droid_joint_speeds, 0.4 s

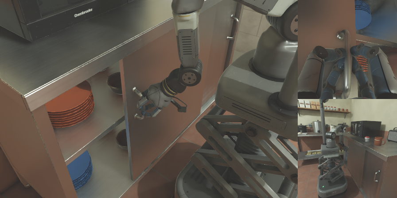R joints -43 58 130 16 -49 -41, 336 226 628, 59 26 -76, 21 87 45, 5, tips 0 -11 121, 14 0 122, 0 7 119, -6 0 119. Torso joints 91. Camera -104 715 1213, 50 -59 -64, -77 -64 -1

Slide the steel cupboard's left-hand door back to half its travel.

[-0.21, 0.00, -0.19, 0.26, 0.18, -0.06, 1.00, 0.000, 0.000, 0.000, 0.000, 0.000, 0.000, 0.000, 0.000, 0.000, 0.000, 0.000, 0.000, 0.000]
